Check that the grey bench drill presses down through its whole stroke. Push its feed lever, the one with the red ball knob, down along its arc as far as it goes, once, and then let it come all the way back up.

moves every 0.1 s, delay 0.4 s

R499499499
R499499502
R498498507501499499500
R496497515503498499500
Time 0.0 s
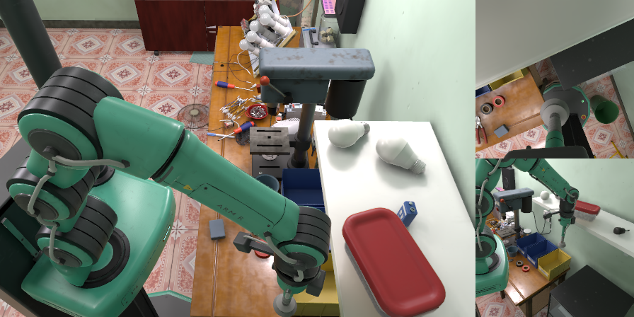C551 R520682309500600500464500407040e453575326

R495495524505497498500
R495493534506496497500
R493492543507496497500
R493491548509495497500
R493491550510495497500
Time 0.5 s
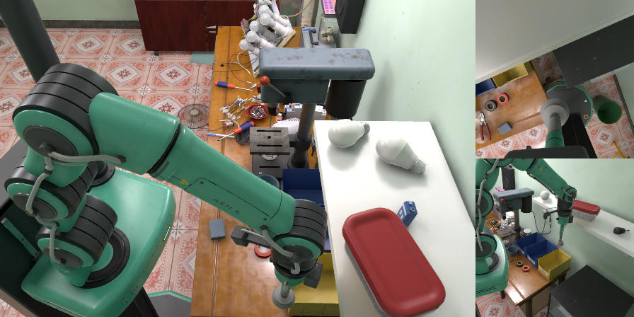C551 R519681314501600503466503406040e451574327

R493490550510495497500
R493490550510495497500
R493491549509494497500
R494491550509494497500
R494491551510495497500
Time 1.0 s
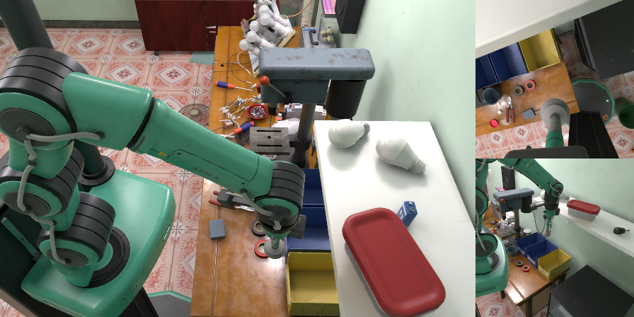C551 R516677339506598517475518405040e443572331

R494492551510495498500
R495492549509495499500
R496491549508496499500
R496491550508496499500
R495491551508496500500
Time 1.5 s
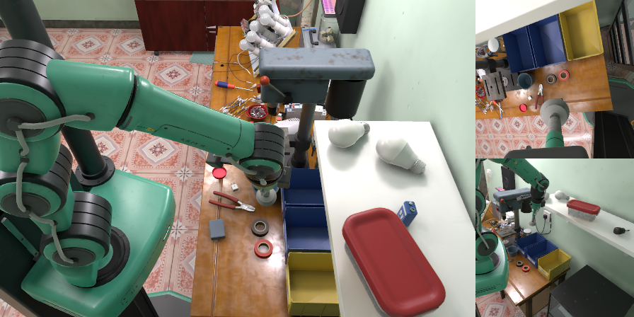C551 R513672367510594533486534407040e438571333

R496492551507496500500
R497492550506496500500
R497492549505497501500
R497492549505497501500
R498493544504498501500
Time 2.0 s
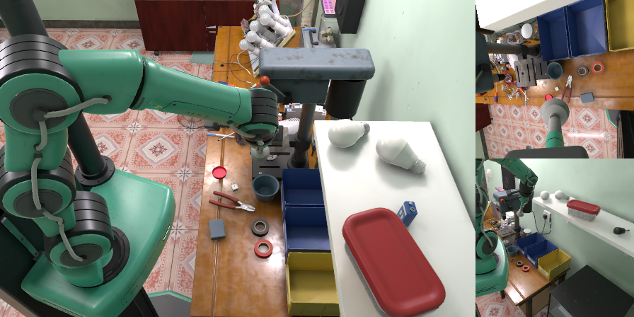C551 R512667395507589546493546412040e440572336

R499494537502498502500
R499496526
R499497516
R499498507
hold
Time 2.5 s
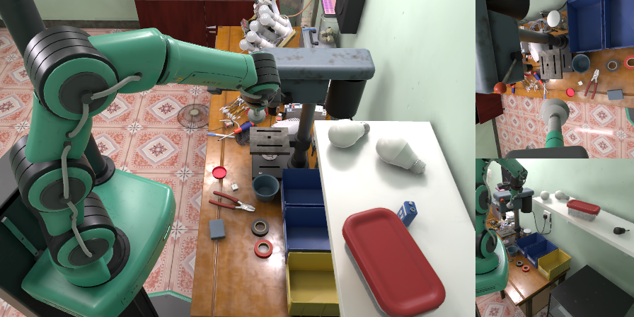C551 R511664421503585552497552415040e447574344

R500500499501500500500
hold
hold
R500499501
R501498506
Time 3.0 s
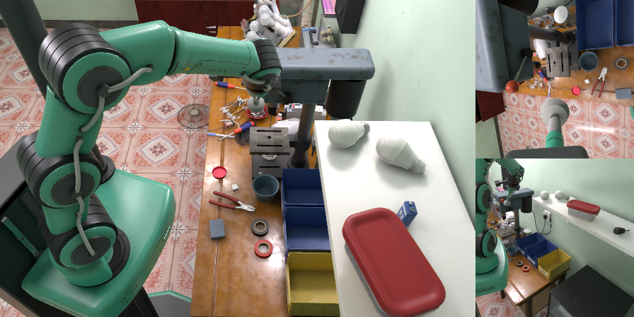C551 R511663428502585552497552415040e450575348

R504497515500499501500
R507497525
R509498535501499501500
R510499541501499501500
R509502540501499501500
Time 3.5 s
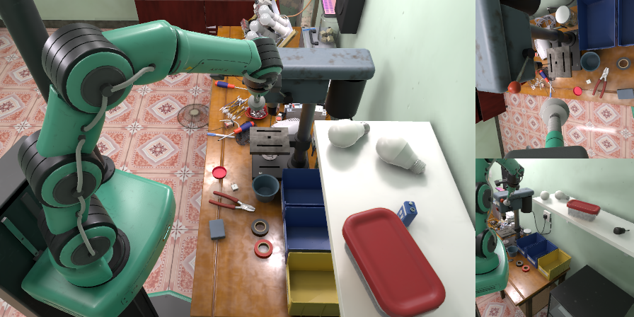C551 R511663430502585553497553415040e451576349

R507506534
R503510525501500500500
R501512518
R500512513501500500500
R500513510
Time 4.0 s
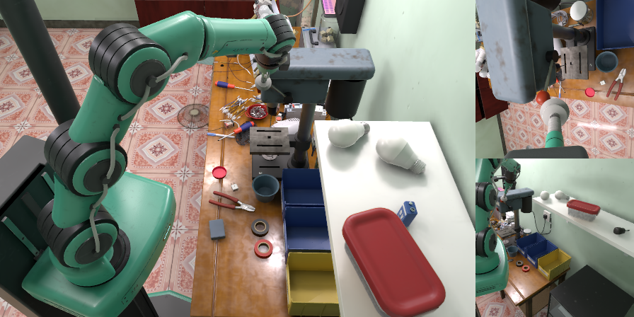C551 R517663450498585553498553415040e460583361

R498513508
R495513505499500499500
R492515503497501499500
R489519502496501499500
R487524501494501498500
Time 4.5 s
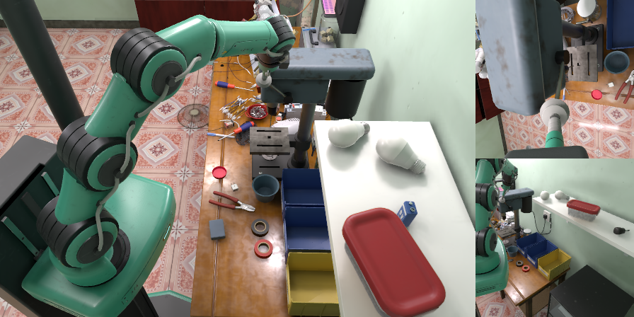C551 R518670459498585553498553415040e464589369

R487528500493502496500
R488531499493503495500
R490532498493503495500
R494533498494503494500
R498533498494503493500
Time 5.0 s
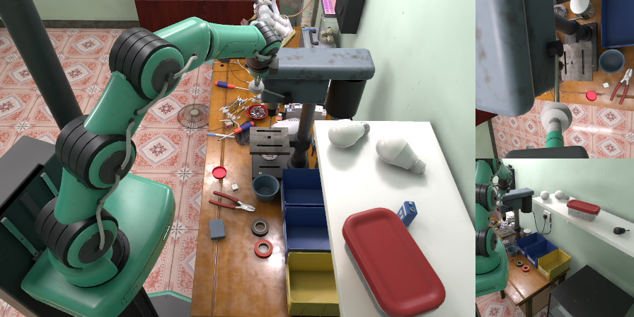C551 R513679461501588547498547412040e463591372

R503533498494503492500
R507534498495503491500
R511532498495503489500
R515529498495504488500
R516526498496504489500
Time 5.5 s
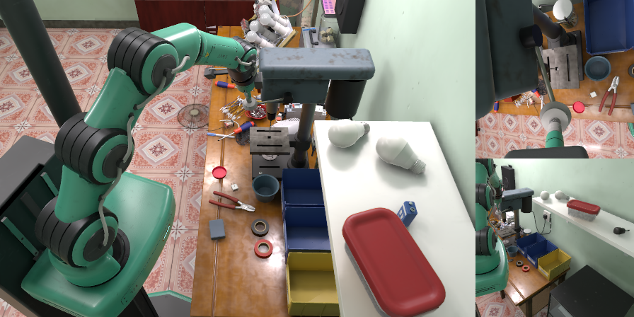C551 R510697461514593535497535407040e460595379

R516521499497503490500
R515517499498502492500
R514513499499502494500
R512510499499502495500
R511509499499501496500
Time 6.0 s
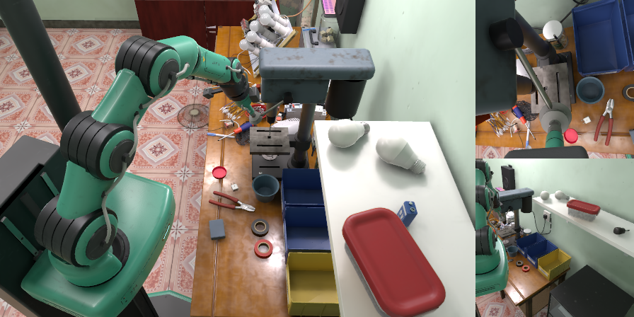C551 R516712460535590525497527404040e459604387

R510508500499501497500
R508506500499501498500
R506505499
hold
hold
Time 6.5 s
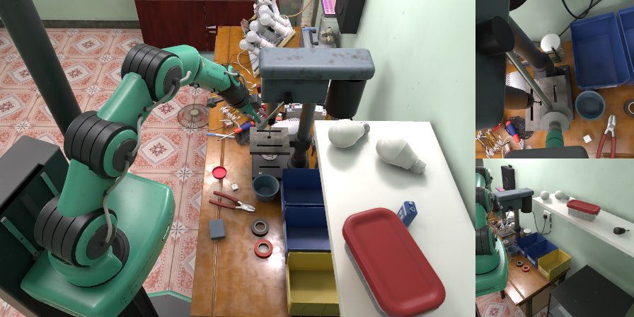C551 R522718460545587522498525403040e460610390

R502502499500500501500
R497497499500500503500
R489489498501499507500
R482480498502497510500
R480474497503497512500
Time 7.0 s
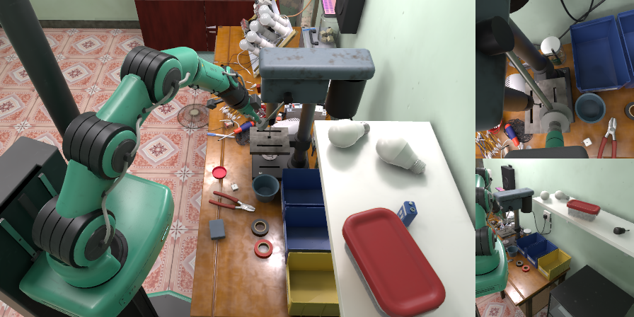C551 R522718460546586521498525403040e460611391

R481471497504496514500
R484469497505496514500
R488467498505496513500
R492465498505496511500
R496464498506496510500
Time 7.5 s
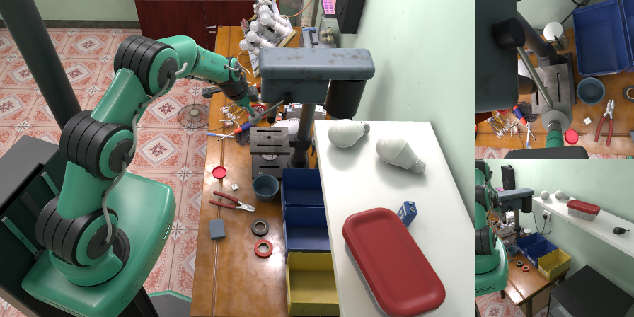C551 R514709461532591526497529404040e459603387

R501463498507497508500
R505464497507497507500
R509465497507497506500
R512465498507497506500
R514471497507498505500
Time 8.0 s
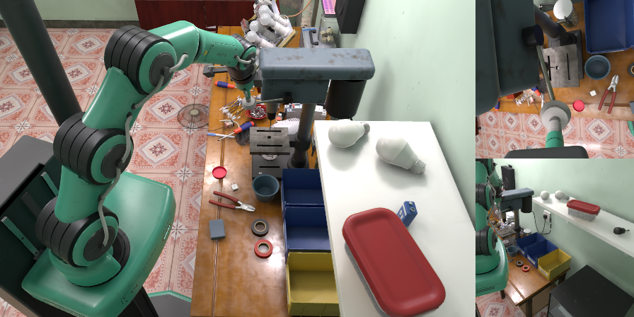C551 R509691460511592538498538408040e459593377

R514477497506498503500
R512481497505499502500
R510483496504499501500
R505483490
R500481483501500499500
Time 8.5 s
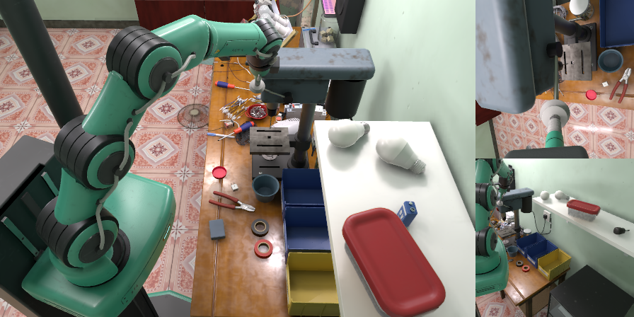C551 R514674459500587549497549413040e462590371

R497482471501501499500
R495484461500501499500
R492489454
R491495453
R492499456500501500500
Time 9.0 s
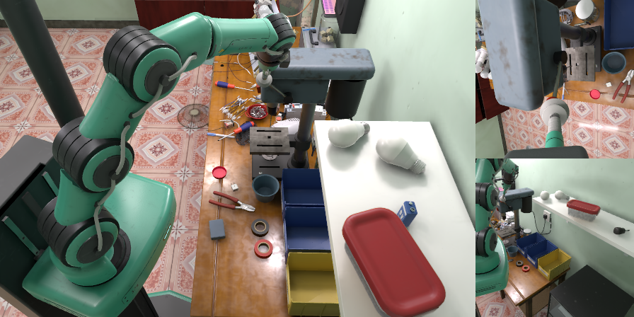C551 R518665454499585553498553415040e463587366

R493500463
R494501474499500499500
R496501485
R498501492
hold
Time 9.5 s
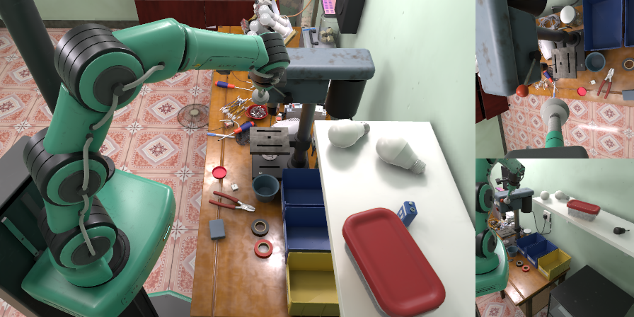C551 R513661431501584554497554416040e453577351

hold
hold
hold
hold
R499499498
R499498497
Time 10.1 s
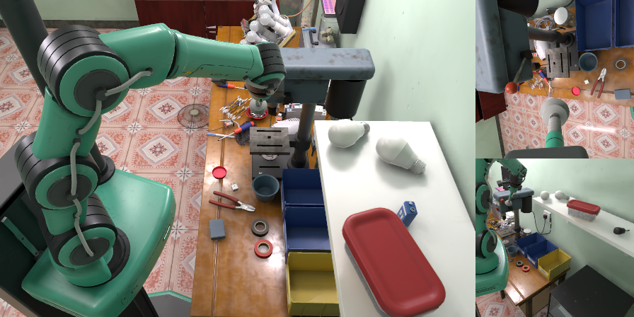C551 R512662425502585553498553415040e450575347

hold
hold
hold
hold
hold
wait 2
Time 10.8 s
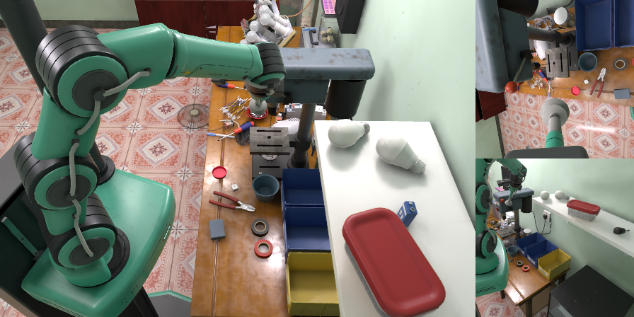C551 R512662425502585553498553415040e449575347

hold
hold
hold
hold
hold
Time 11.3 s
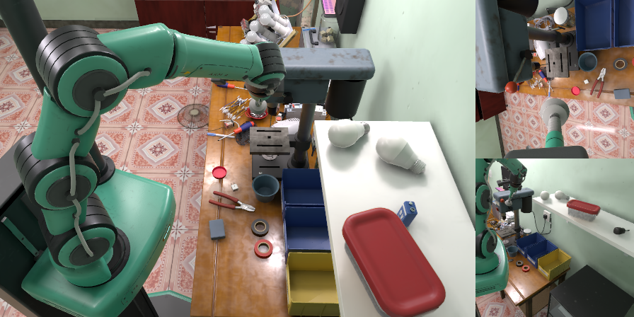C551 R512662425502585553498553415040e449575347

done
